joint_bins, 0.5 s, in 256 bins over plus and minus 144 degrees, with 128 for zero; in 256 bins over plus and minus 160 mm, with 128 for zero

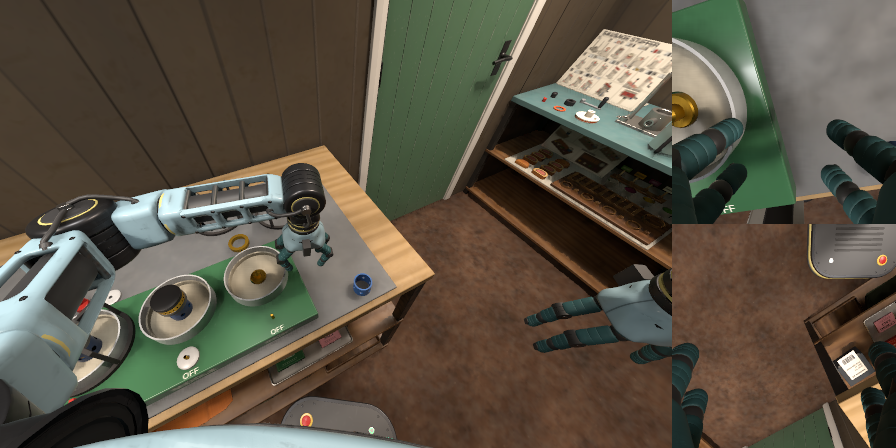R joints 94 107 -84 144 -83 96 127, 274 -348 219, -1 0 -100, 0 100 0, 112, tips 19 -66 131, 19 66 131, -19 66 131, -19 -66 131. L joints 70 36 -81 110 -110 97 1, 425 117 117, 4 10 -99, 33 -94 -8, 56, tips 18 36 131, 19 -36 131, -19 -35 131, -19 36 131. Torso joints 737. Base. Camera 128 8 612, 63 7 -77, 11 -99 0

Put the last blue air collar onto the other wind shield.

128 128 128 128 128 128 128 255 128 128 128 128 128 128 128 128 128 128 128 128 127 111 123 119 117 125 137 133 128 128 128 128 128 128 128 128 128 128 128 128 128 128 128 128
